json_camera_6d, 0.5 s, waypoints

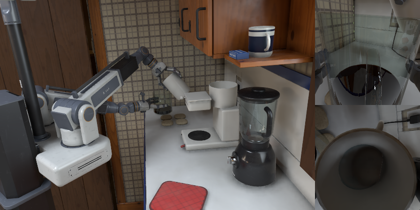R 93 -136 1561, 74 62 27, 67 -65 -37, 92, tips 0 -58 146, 12 50 147, -12 53 147. L 20 -15 1635, 90 -15 40, 43 28 -86, 107, tips 0 63 146, 12 -61 147, -12 -61 147. Camera 686, -7 -94 -34
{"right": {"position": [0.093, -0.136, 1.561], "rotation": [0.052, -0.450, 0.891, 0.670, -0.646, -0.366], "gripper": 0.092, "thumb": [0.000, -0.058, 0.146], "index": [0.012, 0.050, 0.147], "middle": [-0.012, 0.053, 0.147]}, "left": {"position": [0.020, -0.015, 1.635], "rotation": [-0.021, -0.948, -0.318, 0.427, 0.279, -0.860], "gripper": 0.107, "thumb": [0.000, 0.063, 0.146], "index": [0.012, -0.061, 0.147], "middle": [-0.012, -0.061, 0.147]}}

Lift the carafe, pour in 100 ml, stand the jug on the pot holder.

{"right": {"position": [0.079, -0.144, 1.566], "rotation": [0.062, -0.366, 0.928, 0.542, -0.768, -0.340], "gripper": 0.078, "thumb": [0.000, -0.028, 0.145], "index": [0.012, 0.027, 0.145], "middle": [-0.012, 0.028, 0.145]}, "left": {"position": [0.019, -0.015, 1.635], "rotation": [-0.022, -0.948, -0.318, 0.427, 0.279, -0.860], "gripper": 0.093, "thumb": [0.000, 0.033, 0.147], "index": [0.012, -0.035, 0.148], "middle": [-0.012, -0.036, 0.148]}}
